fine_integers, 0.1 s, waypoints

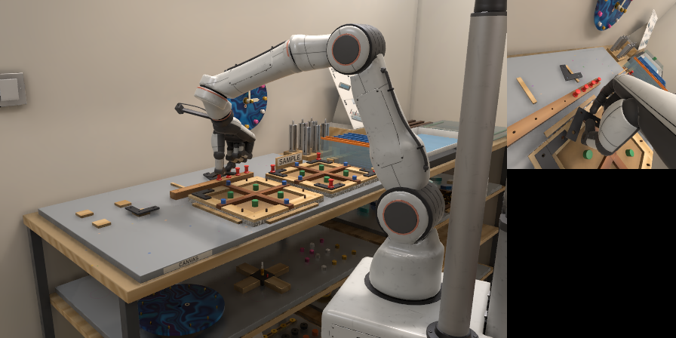R 637 -179 922, 3 4 -100, 11 -99 -3, 6, tips 24 46 155, 26 83 157, 9 63 90, -15 60 79, -31 60 72. Base. Camera -116 979 1312, 48 -84 -26, -87 -49 -1
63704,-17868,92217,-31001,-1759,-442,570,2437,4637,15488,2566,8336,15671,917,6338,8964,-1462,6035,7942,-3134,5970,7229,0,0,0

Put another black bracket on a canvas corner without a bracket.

62070,-21355,91917,-31155,11,-340,0,2612,5804,14971,2755,7241,15137,919,6348,8966,-1488,6081,7892,-3028,5868,7306,2,-42,-1
